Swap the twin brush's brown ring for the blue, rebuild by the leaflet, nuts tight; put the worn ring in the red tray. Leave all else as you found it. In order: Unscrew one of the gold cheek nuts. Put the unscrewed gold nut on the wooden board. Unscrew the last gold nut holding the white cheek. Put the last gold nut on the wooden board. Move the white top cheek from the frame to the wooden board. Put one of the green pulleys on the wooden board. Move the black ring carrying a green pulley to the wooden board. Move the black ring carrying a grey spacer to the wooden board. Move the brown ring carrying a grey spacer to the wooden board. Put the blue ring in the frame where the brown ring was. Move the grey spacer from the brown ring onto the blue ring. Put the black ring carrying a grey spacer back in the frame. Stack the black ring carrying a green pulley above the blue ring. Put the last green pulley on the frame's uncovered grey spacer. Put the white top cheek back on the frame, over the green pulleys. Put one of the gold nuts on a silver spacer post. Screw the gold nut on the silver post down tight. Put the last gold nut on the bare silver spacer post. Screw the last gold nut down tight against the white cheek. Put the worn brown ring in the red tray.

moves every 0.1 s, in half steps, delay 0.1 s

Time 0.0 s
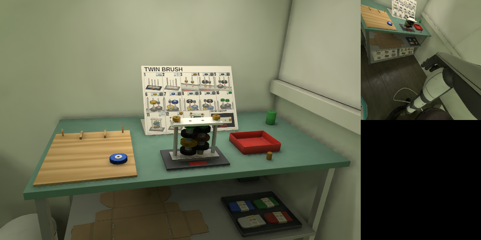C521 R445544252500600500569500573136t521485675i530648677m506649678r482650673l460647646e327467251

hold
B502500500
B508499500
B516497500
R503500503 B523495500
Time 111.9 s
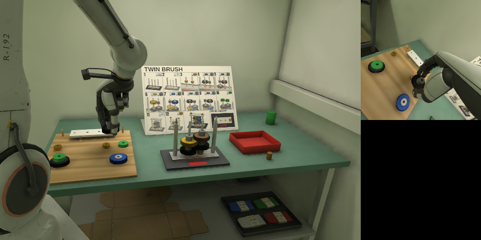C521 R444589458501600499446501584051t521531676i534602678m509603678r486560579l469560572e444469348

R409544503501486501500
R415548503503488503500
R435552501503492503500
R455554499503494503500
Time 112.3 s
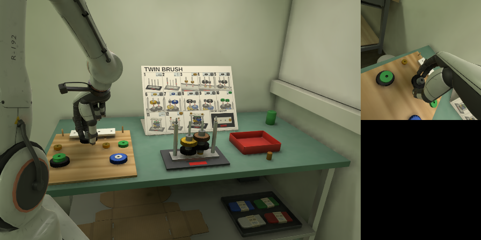C521 R425599458501600499438501579051t521531676i534603678m509603678r486560579l469560572e442470354

R477544499
R494530500
R503512500501500501500
hold
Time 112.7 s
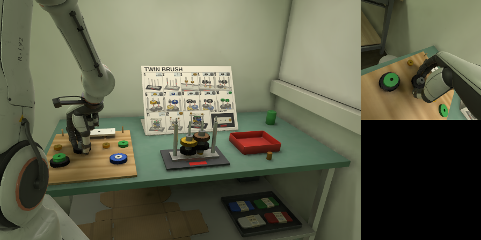C521 R421608459501600500437500577051t521531676i534602678m509603678r486560579l469560572e441472361

R501500499
hold
Rt501510498i499495499m500495499r500501500
Rt500503500i500498500m500498500
R501498499t500499500i500501500m500501500r500499500
Rt500499500i500502500r500499500
Rt500499500i500502500m500502500
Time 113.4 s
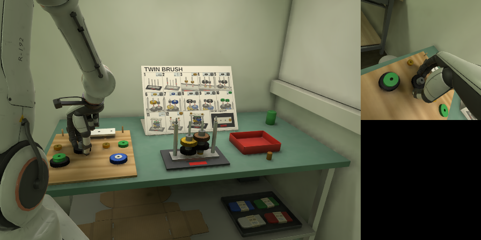C521 R421608459500600500437500577053t521529677i534603678m509604678r486560580l469560572e441472361

Rt500498500i500503500m500503500
Rt500494500i500505500m500506500r500500502l500499502
Rt500494500i500506500m500506500r500497504
R500496497t500499500i500501500m499500500r500498508l501497507
R500482497t500496500i500504500m500503500l501498504
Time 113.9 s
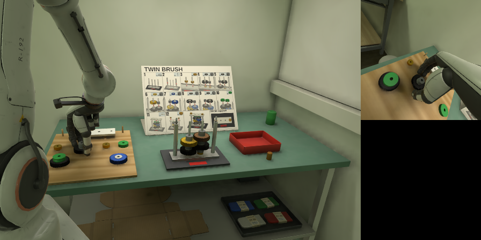C521 R421608459500600500437500577064t521524677i534609678m509610678r486559582l469559574e441472361

R501462499t500495500i500505500m500504500r500500504l501498507
R518440499i500505500r500500503l501499506
R541424497r500500503
R568426497r500500503
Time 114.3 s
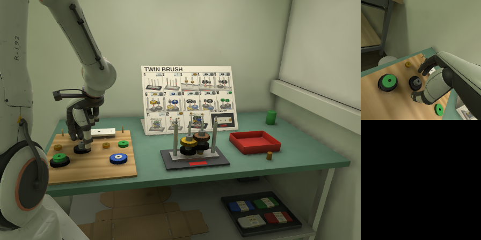C521 R422600459500600501437500577073t521519677i534614678m509614678r486557588l470556582e441471356

R591436497499498501500r499500503l500500501
R601448496r499500503l500500501
R603454496497498500500
R605458498497498497500
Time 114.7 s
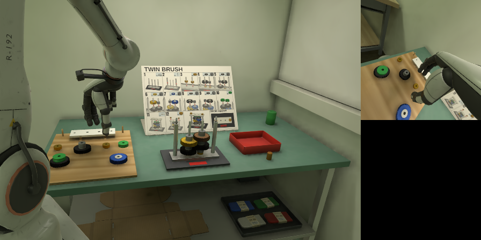C521 R440586458499600501436499577074t521518677i534614678m509614678r486557593l470556584e444469349

R605460498497498497500
R606460496
R606460496497498500500
R606462496
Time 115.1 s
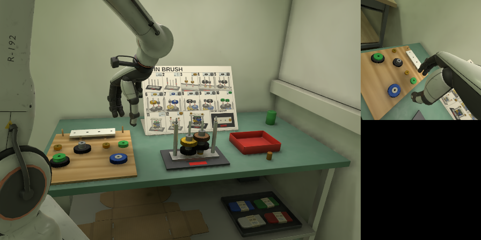C521 R463577458500600501435499576074t521518677i534614678m509614678r486557593l470556585e448470351

R609464497499498499500
R609466497
R606468496499498499500
R612470497
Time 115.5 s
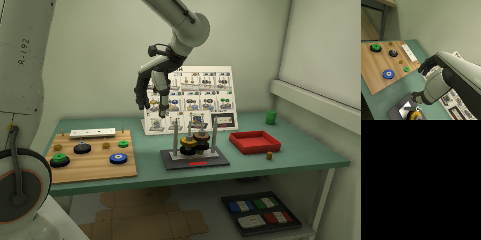C521 R485569458499600501434499575074t521518677i534614678m509614678r486557593l470556585e456472355

R612474497499498499500
R612484497499498499500
R609494497499498499500
R591516497
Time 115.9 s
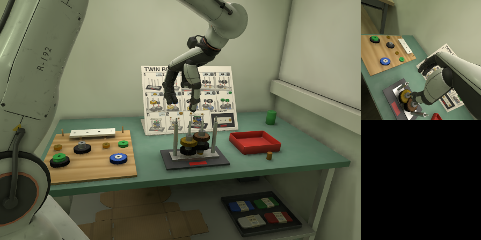C521 R509564458500600501432499574074t521518677i534614678m509614678r486557593l470556585e468478362

R565536497
R533530497
R513512499
R501500499
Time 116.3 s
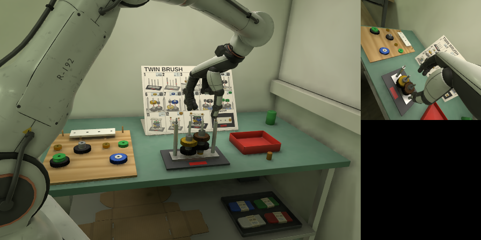C521 R524569457499600500432499573074t521518677i534614678m509614678r486557593l470556585e477484367

hold
Rt500502500i500498500m500498500
R500522497i500499500m500499500
R500550497t501506500i499497500m500497500r500500499l501500499
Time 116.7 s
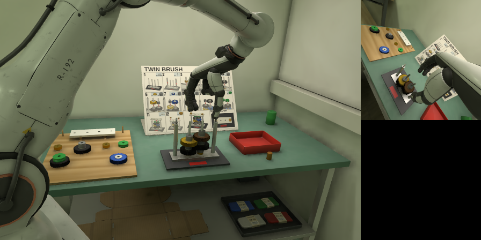C521 R525569457500600500432500573074t521519677i534614678m509614678r486557593l470556585e477484367

R500568497500498500500t500503500i500496500m500496500r500500501l501500500
R499570499t500503500i500497500m500497500r501500500l500500499
R499566499t499500500r500500501l500500501
R499556499t500503500i500498500m500498500l500500499
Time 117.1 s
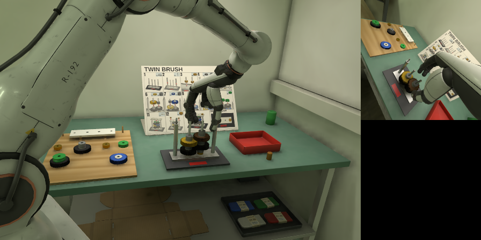C521 R525582457500600500431500573066t521523677i534610678m509610678r486557594l470556584e480487369

R500532497t500501500i500499500m500499500l501500500
R499512496
Rt500499500m500501500
hold
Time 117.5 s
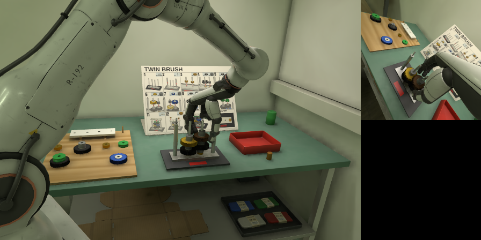C521 R524591457500600500431500573063t521524677i534609678m509609678r486557594l470556584e481489371

Rt500501500i500498500m500498500
Rt500507500i500492500m500492500
R499500499t500512500i500488500m500488500
Rt500504499i500498499m500498499r500500499
